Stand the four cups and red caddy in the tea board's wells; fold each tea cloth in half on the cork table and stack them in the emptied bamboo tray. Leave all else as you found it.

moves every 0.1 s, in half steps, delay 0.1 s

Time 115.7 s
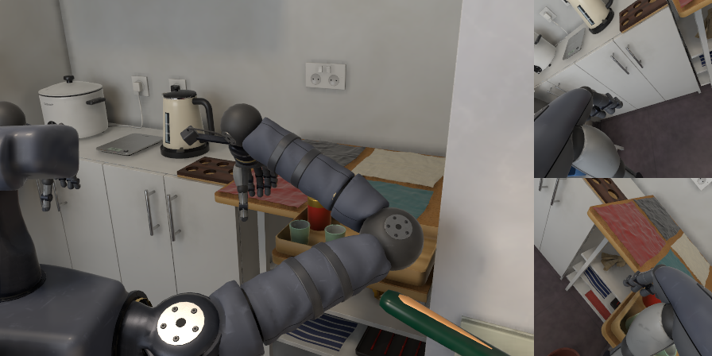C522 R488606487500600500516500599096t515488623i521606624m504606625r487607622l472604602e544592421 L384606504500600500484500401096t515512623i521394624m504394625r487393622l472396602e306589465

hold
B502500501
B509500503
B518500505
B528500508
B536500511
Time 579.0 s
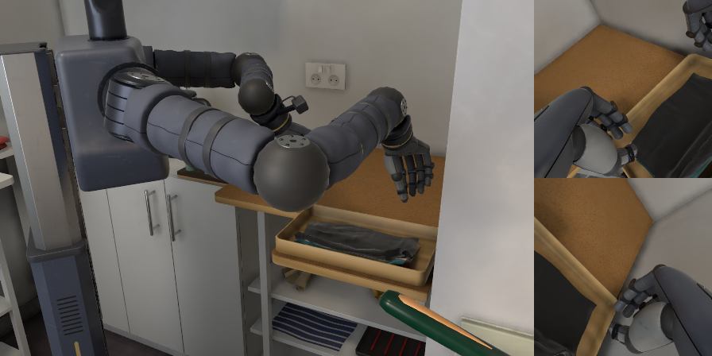C522 R566601484520597490542501591014t515533624i521562625m504561625r487562622l472563609e506556399 L522601508515597483426500433014t515468624i521439625m504439625r487438622l472436610e487555579

hold
R500500500
hold
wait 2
R500498504502500500500t500491500i500508500m500509500r500508499l501509500 L500498504t500509500i500491500m500492500r500491500l500491500
R498496506t500483500i500516500m500517500r501512500l499514501 L499498510502500500500t500517500i500483500m500483500r501488500l499483500e500482506
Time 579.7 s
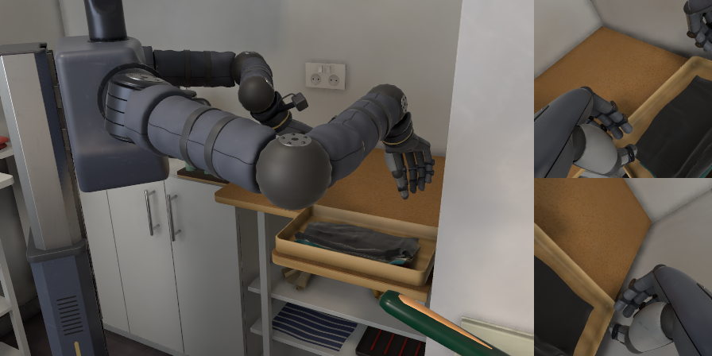C522 R567600485520597490542500591014t515532624i521562625m504561625r487562622l472564609e507556399 L522600508515597483426500433014t515468624i521439625m504438625r487438622l472436610e487555579

R497494510t500476500i500523500m500520500r501518500l499523500 L497496518t500524500i500476500m500477500r501482500l500477500e497476516
R495492516t500474500i500526500m500524500r501522501l499521498e508498508 L497492526t500526500i500474500m500474500r500478501l501480498e497472520
R495490520502500502500t500473499i500526500m500527500r500528500l500519495e509506510 L494492532502500500500t500526499i500478500m500474500r500473500l501482495e495466526
R495488522t500479498m500523500r500525499l501516493 L496492536504498502500t500521498i500481498m500479499r500475499l501487495e493462528
R497484522502500502500i500510498l501512494 L496488536m500488499e490466530
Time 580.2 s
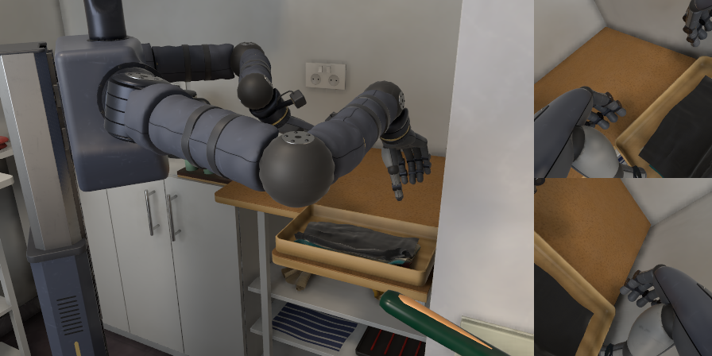C522 R566598489519598492542499591089t515495624i521600626m504598626r488596623l471595607e509556401 L521599515515598485426501433087t515504624i521403626m504401626r488404623l472405607e485546585

R495488520502500502500 L496490536502500502500t500505499i500494499r500493499l499493496
R495486520504500502500l500502499 L496490536504500500500m500499500
R495486522 L496490536
R495488522502500502500 L494492536502500502500
R495488522502500502500 L494490536502500502500
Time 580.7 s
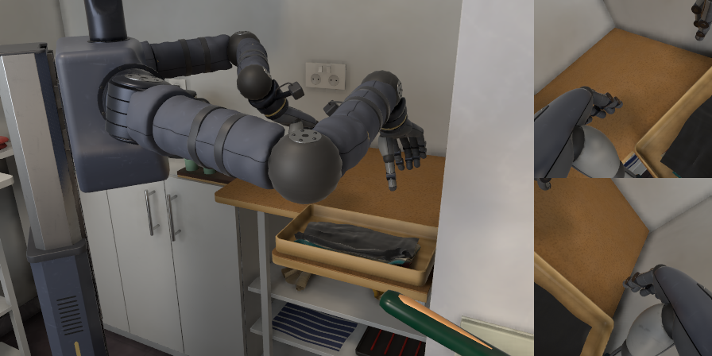C522 R564595494518598494542498591096t515488623i521603625m504606625r488606621l472604602e511556405 L520596524514598487426502432096t515512623i521394624m504394625r488393621l472399604e482543594

R497488522502500502500l500501500 L496490536504500502500
R495488522502500502500 L496490536
R495486522502500502500 L496492536504498500500
R495486522502500502500 L496492536e485484525
R495488522502500502500 L496490536502500502500e483472523
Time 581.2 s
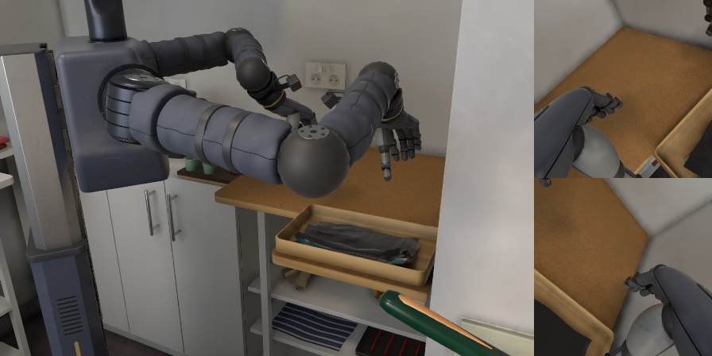C522 R563591500515599496542498591096t515488623i521604625m504606625r488606621l472603603e514555409 L519594534513599490427503432096t515512623i521394624m504394625r488393621l472399604e478541601

R495488520504500502500 L496490536504500502500e481462525
R495488520 L494492536e481470521
R495488522502500502500 L494490536
R495486522502500502500 L496490536502500502500
R495488522502500502500 L496492536504500502500
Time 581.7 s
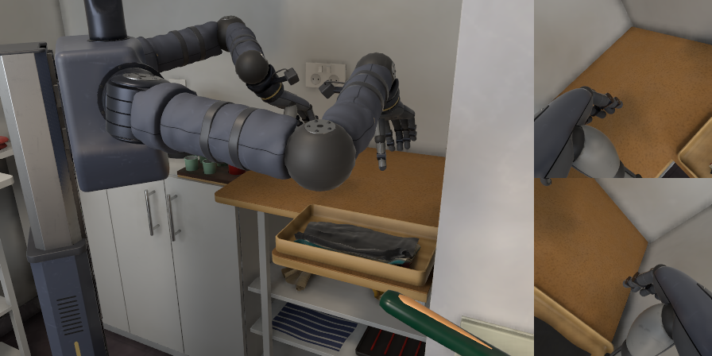C522 R562588506513599498542496591096t515488623i521604625m504606625r488606621l472603603e517555412 L518591544512599492427503432096t515512623i521394624m504394625r488393621l472399604e472535609

R495488522502500502500 L496490536
R495488520502500502500 L496490536504500500500
R495486522502500502500 L496490536
R495488522502500502500 L496490534504498502500
R497490518502500502500 L496492532
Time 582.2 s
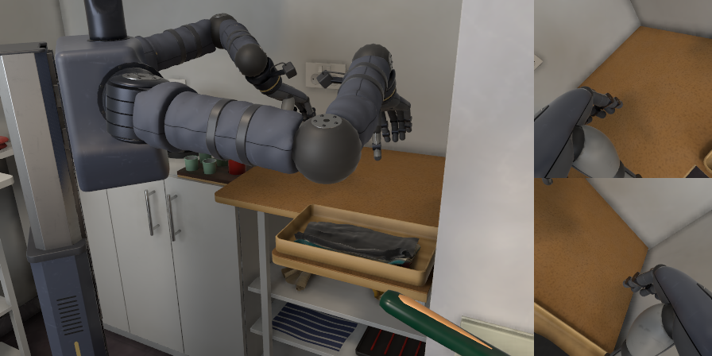C522 R560585512511599500542496591096t515488623i521604625m504606625r488606621l472603603e519554417 L517589554511599495427505432096t515512623i521394624m504394625r488393621l472399604e466533616

R497490516 L497494526
R497492512502500500500 L497496518502500500500
R498494508502500500500 L497496514e490490507
Re500490498
L500498502
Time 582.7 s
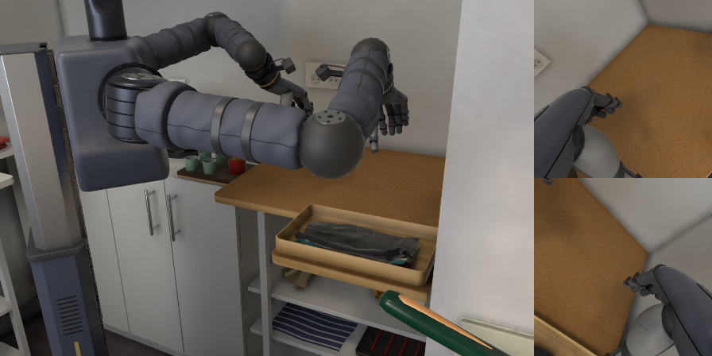C522 R559583515510599501542495591096t515488623i521604625m504606625r488606621l472603603e521553419 L516587560510599497427505432096t515512623i521394624m504394625r488393621l472399604e463532619

hold
hold
hold
hold
hold
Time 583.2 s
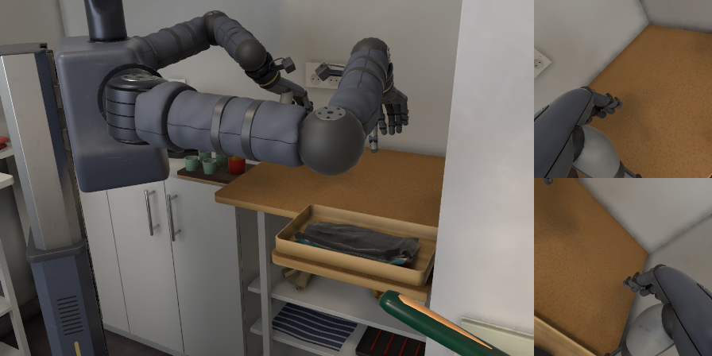C522 R559583515510599501542495591096t515488623i521604625m504606625r488606621l472603603e520552418 L516587560510599497427505432096t515512623i521394624m504394625r488393621l472399604e463532619

hold
hold
hold
hold
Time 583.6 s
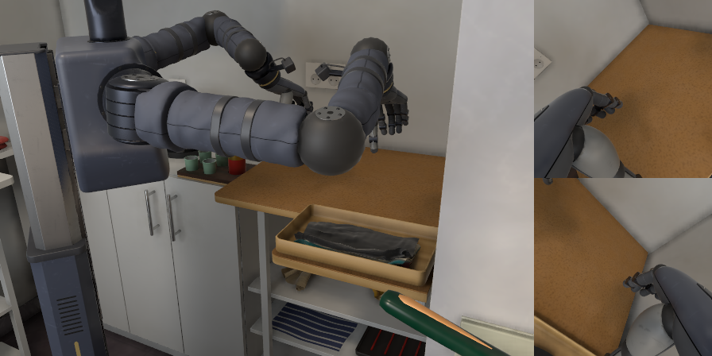C522 R559583515510599501542495591096t515488623i521604625m504606625r488606621l472603603e520552418 L516587560510599497427505432096t515512623i521394624m504394625r488393621l472399604e463532619

hold
hold
hold
hold
hold
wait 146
done
